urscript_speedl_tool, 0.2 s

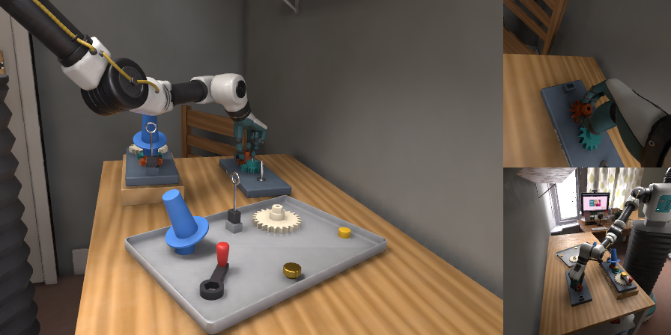R -3 295 1092, 1 100 1, 56 -1 83, 23, tips 15 28 124, 24 65 125, 6 66 125, -10 43 56, -22 42 51. Base. Camera 354, 1 29 96, 100 -4 0

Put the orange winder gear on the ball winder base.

speedl(in_tool([0.000, -0.003, 0.012, 0.00, 0.00, 0.00]), a=5)
rq_move(236)
set_thumb([0.000, 0.000, 0.000])
set_index([0.000, 0.000, 0.000])
set_middle([0.000, 0.000, 0.000])
set_ring([0.000, 0.000, 0.000])
set_little([0.000, 0.000, 0.000])
set_base([0.000, 0.000, 0.00])
